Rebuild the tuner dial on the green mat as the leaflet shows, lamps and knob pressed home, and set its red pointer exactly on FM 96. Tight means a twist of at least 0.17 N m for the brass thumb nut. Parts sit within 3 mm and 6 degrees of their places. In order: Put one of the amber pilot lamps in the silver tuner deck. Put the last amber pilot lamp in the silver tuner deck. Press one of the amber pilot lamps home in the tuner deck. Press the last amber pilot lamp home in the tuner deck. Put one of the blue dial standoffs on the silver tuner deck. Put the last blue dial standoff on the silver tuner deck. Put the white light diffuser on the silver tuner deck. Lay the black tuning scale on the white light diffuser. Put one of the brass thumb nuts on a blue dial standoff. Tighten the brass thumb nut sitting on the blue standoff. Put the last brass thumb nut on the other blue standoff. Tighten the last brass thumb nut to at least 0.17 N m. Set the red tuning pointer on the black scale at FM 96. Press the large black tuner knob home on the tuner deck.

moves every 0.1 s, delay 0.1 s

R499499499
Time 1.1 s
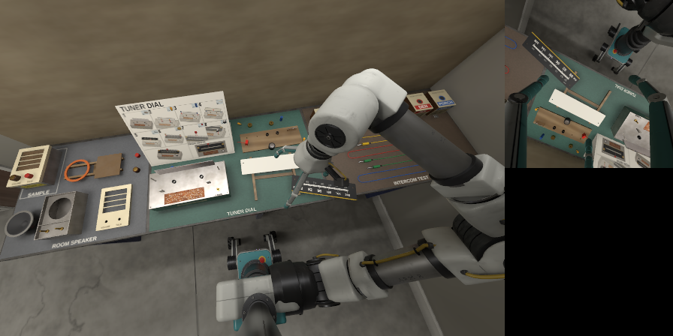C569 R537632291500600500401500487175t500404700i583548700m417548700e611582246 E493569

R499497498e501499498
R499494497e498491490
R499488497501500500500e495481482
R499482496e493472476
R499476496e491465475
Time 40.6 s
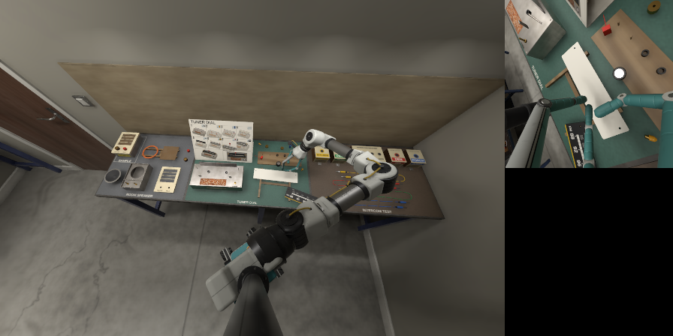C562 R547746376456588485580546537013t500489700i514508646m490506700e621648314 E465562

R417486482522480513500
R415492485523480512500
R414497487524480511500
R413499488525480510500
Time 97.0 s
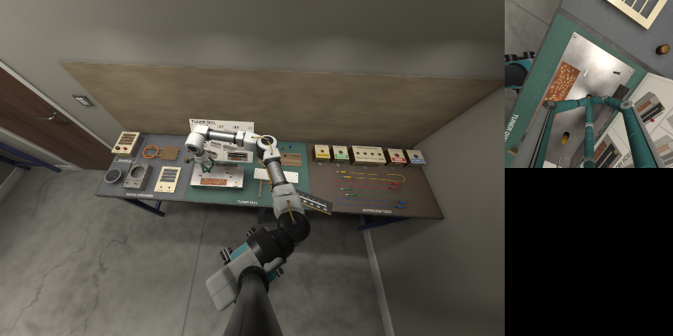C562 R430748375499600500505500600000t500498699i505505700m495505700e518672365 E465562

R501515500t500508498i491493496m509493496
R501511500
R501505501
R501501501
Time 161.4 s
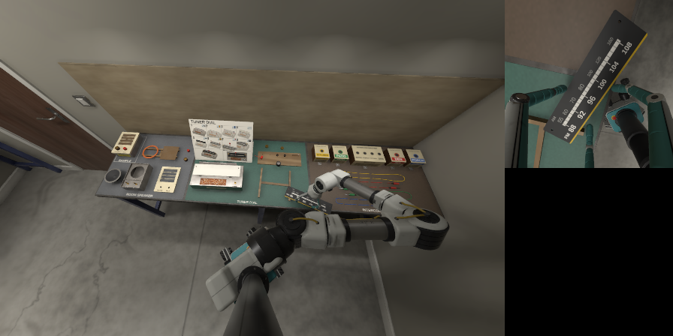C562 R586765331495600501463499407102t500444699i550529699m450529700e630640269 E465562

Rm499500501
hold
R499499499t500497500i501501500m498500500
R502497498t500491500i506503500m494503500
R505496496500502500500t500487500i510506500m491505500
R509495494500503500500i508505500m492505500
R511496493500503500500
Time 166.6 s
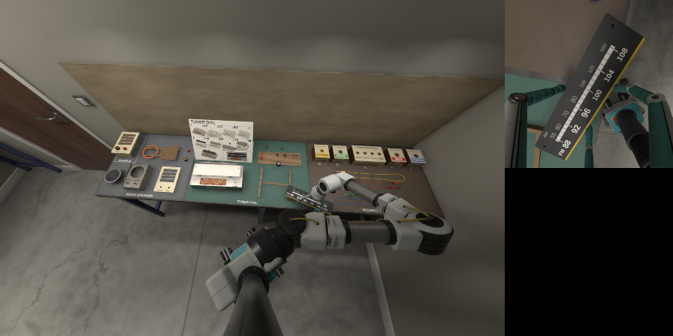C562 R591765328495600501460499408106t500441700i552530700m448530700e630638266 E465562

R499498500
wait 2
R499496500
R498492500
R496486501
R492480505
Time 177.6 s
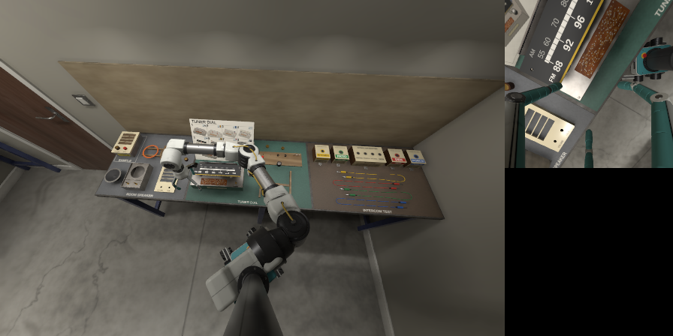C562 R409744348500600500495500400128t500433700i562536699m438536699e498678356 E465562

R500500501
hold
R500499501
R500499501
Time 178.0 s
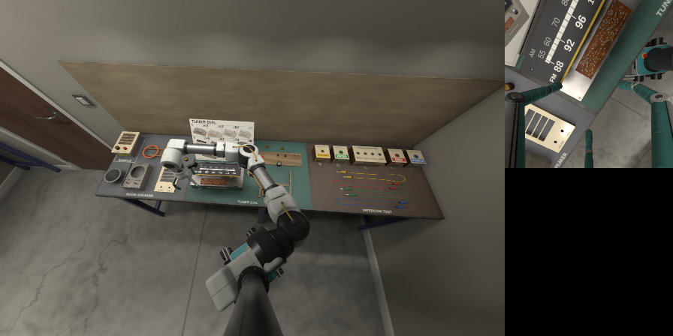C562 R409744349500600500495500400128t500433700i562536699m438536699e498678356 E465562

hold
R500499500
hold
hold
R500499498
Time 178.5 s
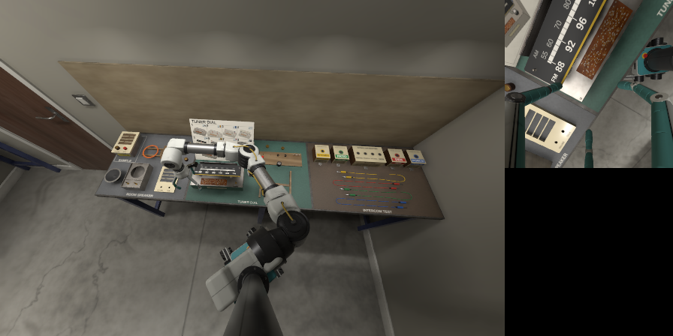C562 R409744349500600500495500400128t500433700i562536699m438536699e498678356 E465562

R500498497
R500494495
R500490495
R499487496
R499488497
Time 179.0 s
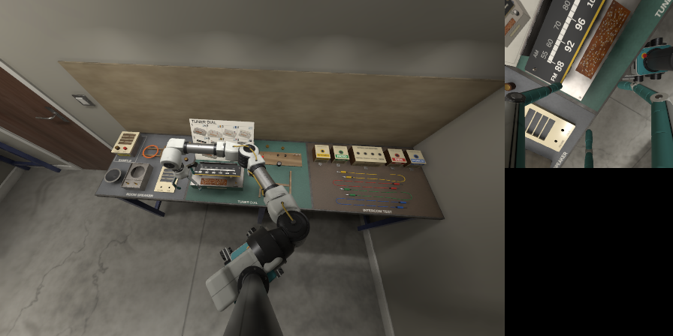C562 R409742348500600500495500400128t500433700i562536699m438536699e498677356 E465562

R499491497
R500495498
R500497498
hold
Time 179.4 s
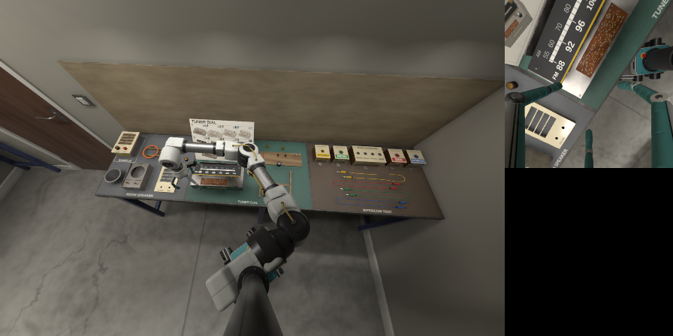C562 R409740348500600500495500400128t500433700i562536699m438536699e497676356 E465562

hold
R500498499t500506500i495497500m505497500
R501496499t500511500i490494500m510494500
R503494500t500512500i489494500m511494500
R509493501t500512500i489494500m511494500
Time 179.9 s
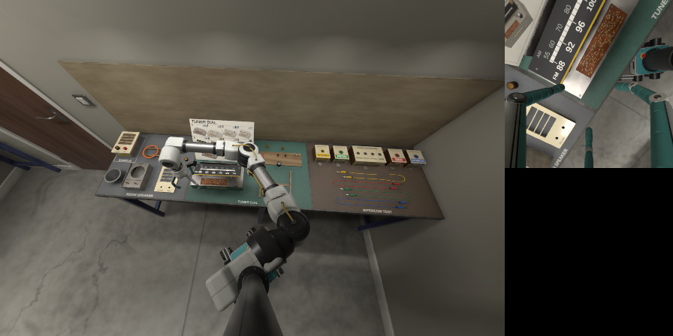C562 R409739348500600500495500400108t500443700i553531699m447531699e498675356 E465562

R522493505t500512500i489494500m511494500
R538494510t500512500i490494500m511494500
R556496516t500512500i490494500m510494500
R569497520500501500500t500512500i490494500m510494500
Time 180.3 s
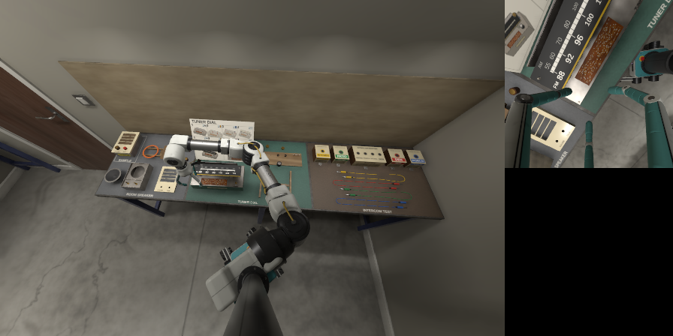C562 R419738352500600500495500400078t500458700i541524699m460524699e508675361 E465562

R578498522t500512500i490494500m510494500
R582498523t500512500i490494500m510494500
R583499524500501499500t500505500i490494500m510494500
R582499525t500505500i490494500m510494500
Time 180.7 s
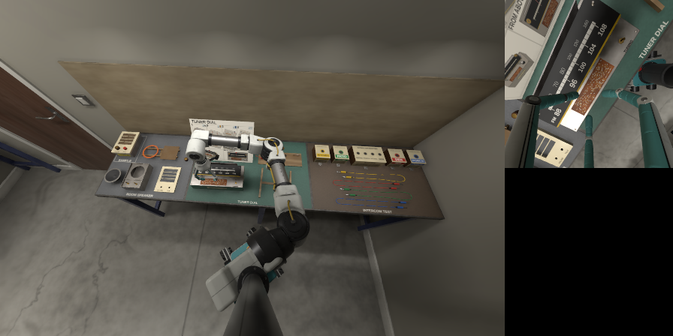C562 R444738359499600500494500400049t500473700i528517699m472516699e532676365 E465562

R580499528500501499500t500507499i494496499m506496499
R579499531t500524493i476486491m524486491
R578499535500501499500t500501500i498499500m502499500
R577498539500501499500m497502502
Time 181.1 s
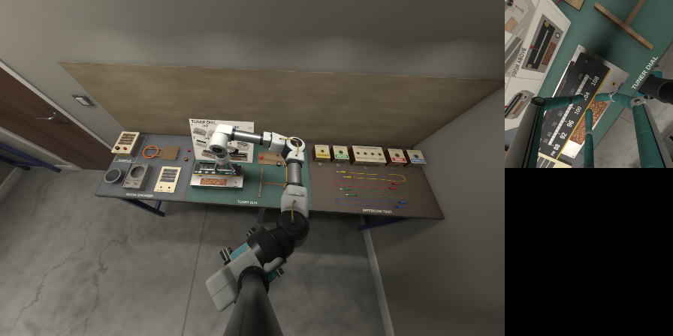C562 R469738369499600500493500400010t500489696i510506695m490506695e557674363 E465562

R576498540
R576498541500501499500
R576499541
R576499541500501500500e555485474
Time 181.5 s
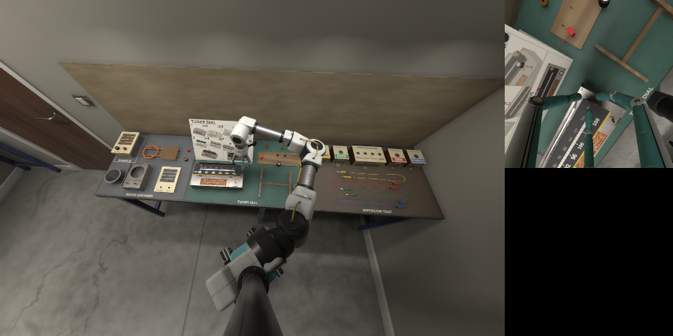C562 R489738381500600500492500400034t500477699i520512699m480512699e573672359 E465562

R576501541500501500500
R574504541
R571511543501502499500
R566518545
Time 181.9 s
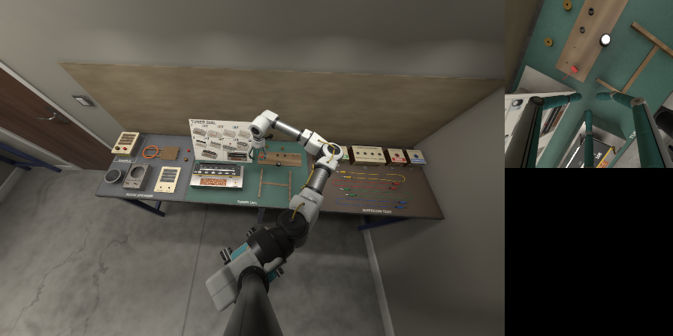C562 R515739397500600500491500400034t500476699i520512699m480512699e591667349 E465562

R563525547
R560531548500501500500
R559534548
R558536548501501500500
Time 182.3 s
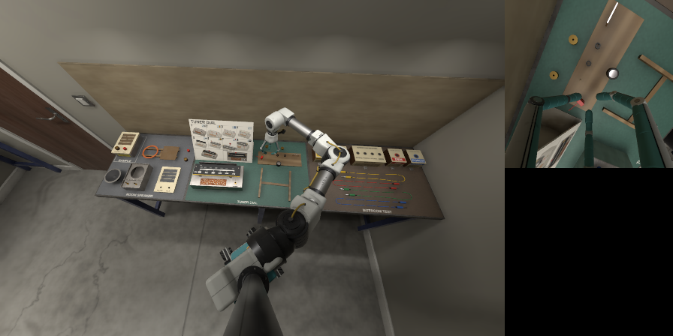C562 R535749412499600499490499401034t500476699i520512699m480512699e594668346 E465562

R557536548
R554535546
R547531539501501499500
R538527530
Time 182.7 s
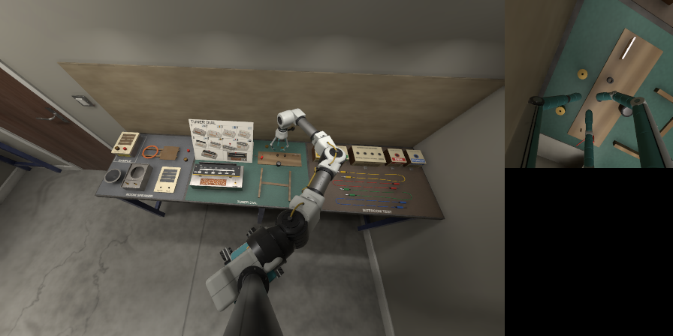C563 R552760427499600499489499401035t500476699i520512699m480512699e591672348 E465562

R524520518
R513514509
R505508503
R502505500
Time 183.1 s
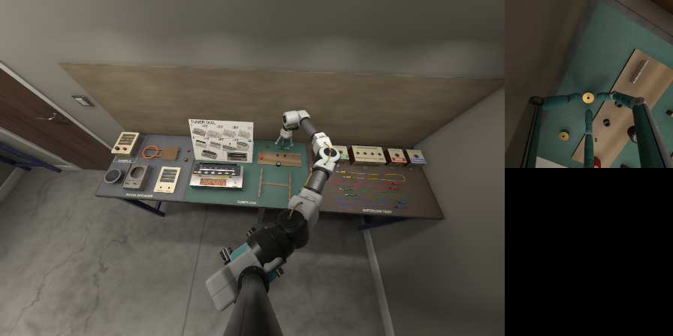C563 R558766433500600499489499401035t500476699i520512699m480512699e587675349 E465562

R500503499
hold
hold
hold
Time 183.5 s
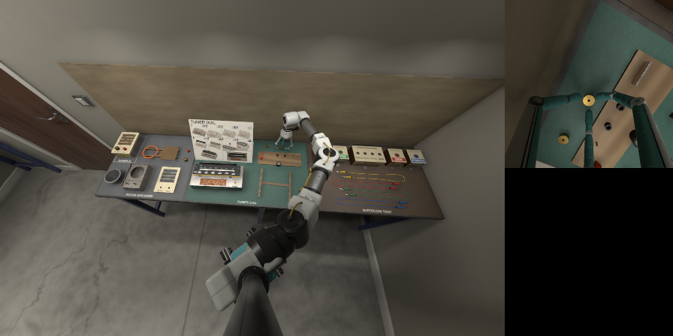C563 R558768433500600500489500401035t500476699i520512699m480512699e587675350 E465562

hold
hold
hold
R499497498
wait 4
R500502498
R500506497
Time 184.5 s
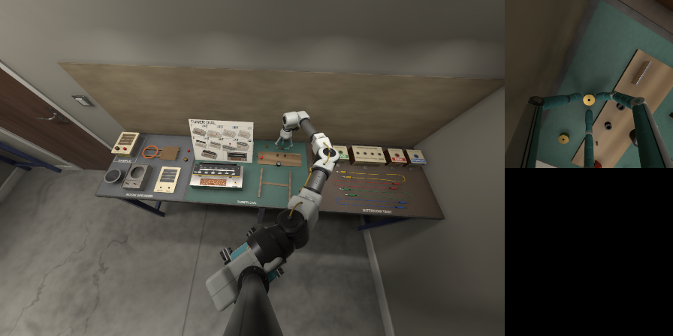C563 R558767433500600500489500401035t500476699i520512699m480512699e587675350 E465562

R500508497501501500500
R499508498
hold
R499502498
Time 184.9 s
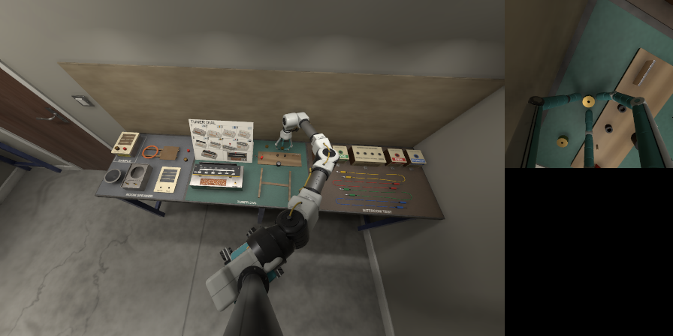C563 R558770433500600500488500401035t500476699i520512699m480512699e587676349 E465562

hold
R500499498
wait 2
Rt500505500i496497500m504497500
Rt500510500i492495500m508495500
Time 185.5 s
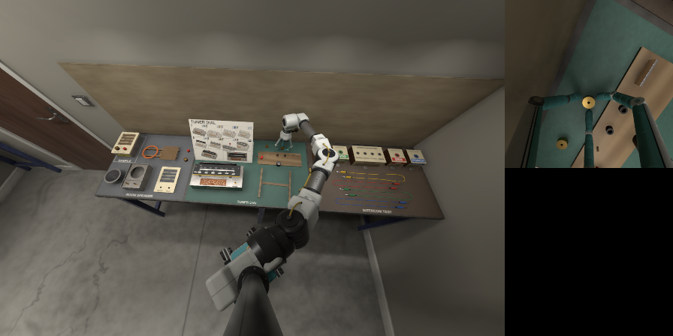C563 R558771433500600500488500401034t500477699i520512699m480512699e587676349 E465562

Rt500504499i495497499m505497499
Rt500501500i499500500m501500500
Rt500504499i496497499m504498499
Rt500511497i488493496m512493496
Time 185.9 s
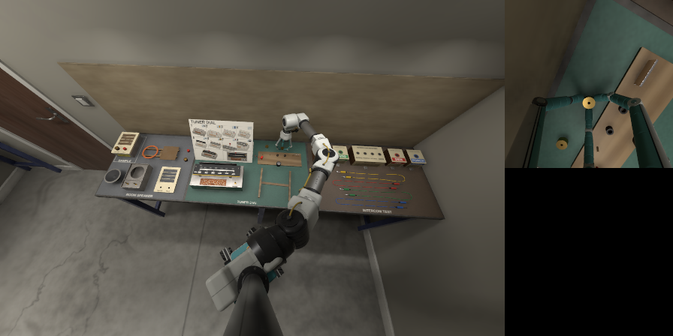C563 R558771433500600500488500401024t500482699i516509699m484509699e587676349 E465562

Rt500517494i480489492m520489492
Rt500516494i479488491m520488491
Rt500515495m520488492
hold
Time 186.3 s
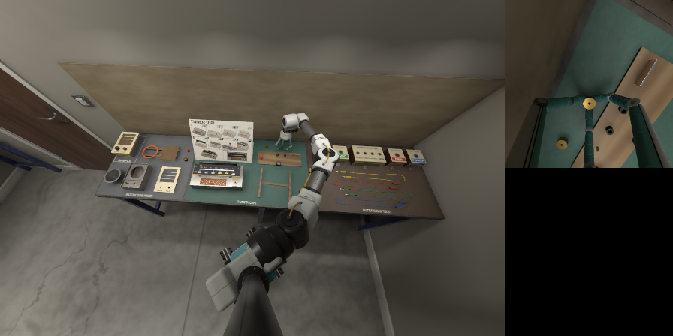C563 R558771433500600500488500401019t500485698i514509699m486509699e587676349 E465562

hold
R499496498
R499494498500499500500
R497490497500497500500
R493485494500493500500
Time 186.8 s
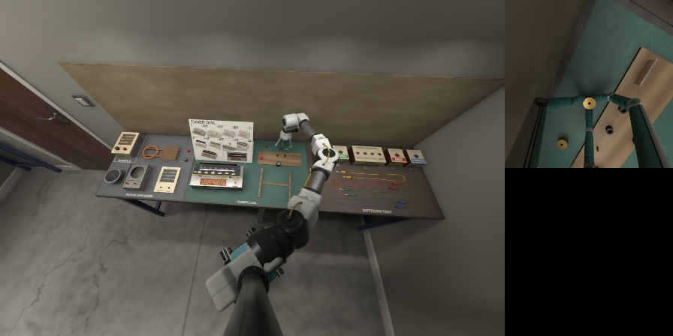C563 R558770433500600500488500401019t500485698i514509699m486509699e587676349 E465562

R483477487500483500500
R471469480500471500500
R458461472500458500500e509485496
R448456466500448500500e506486498
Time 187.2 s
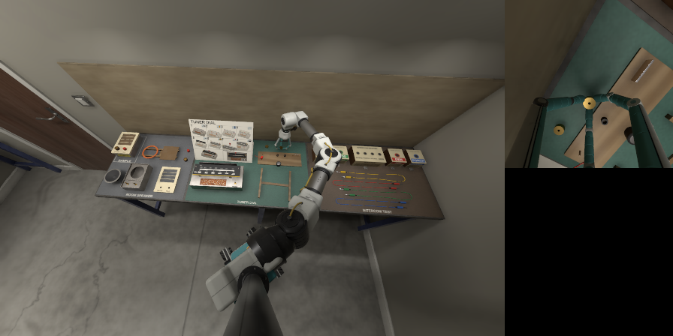C563 R552763429500600501509501400019t500485698i514509699m486509699e590672348 E465562

R442453462500442500500e504486499
R440451460499439500500
R439452459499438500500
R437453459499437500500
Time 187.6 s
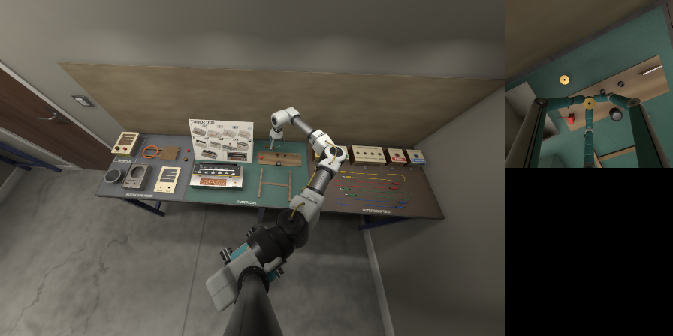C563 R534749418500600501565501424019t500485698i514509699m486509699e591668348 E465562

R434460461499437500500
R431468463500437500500
R426479465500437500500
R422487467500437500500
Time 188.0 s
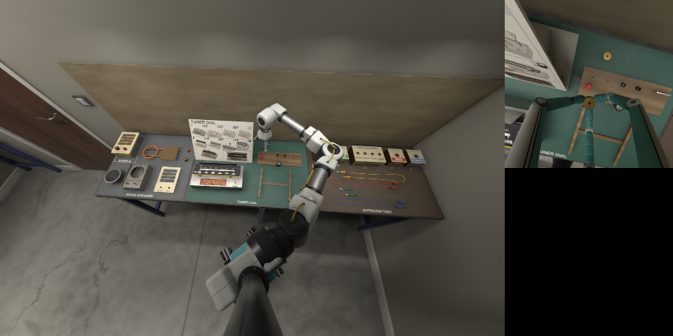C563 R514737406500600500599500483019t500485698i514509699m486509699e584668353 E465562

R419493468500437500500e450505524
R418496469499437500500e446504523
R418498469500437500500
R417498470500437500500t500514496i479489492
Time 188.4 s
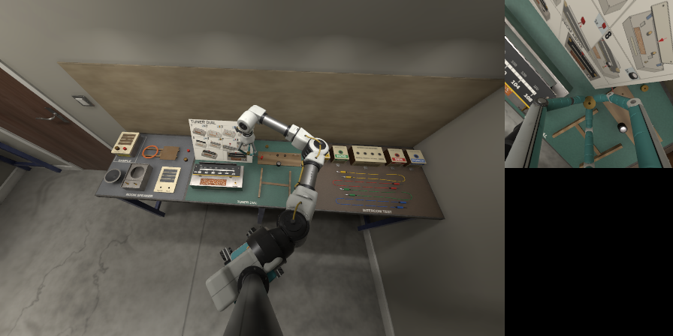C563 R489735396500600500586500550019t500485698i514509699m486509699e567669361 E465562

R417499471500437500500
R416500472500437501500
R415501476500437501500
R415502480500436501500
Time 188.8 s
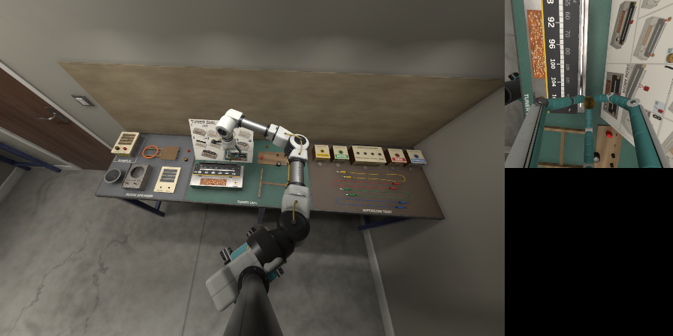C563 R463735387500600500534500594019t500485699i514509699m486508699e545670365 E465562

R414503484500436501500
R414505487501436501500
R414505488501437501500
R418505489501440501500
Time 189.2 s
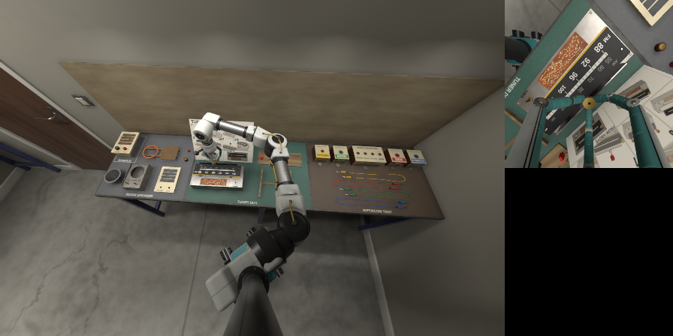C563 R436737383500600499466501594019t500485699i514509699m486508699e519670364 E465562

R429505490501448501500
R443506492501458501500i480488491m521489491
R463506495501472501500
R479506497501483500500
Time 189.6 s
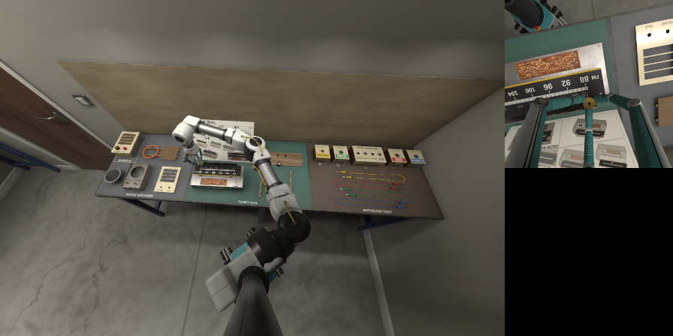C562 R414739380500600499422501562019t500485699i514509699m486508699e500669358 E465562

R491505498
R497504498
hold
R500501498
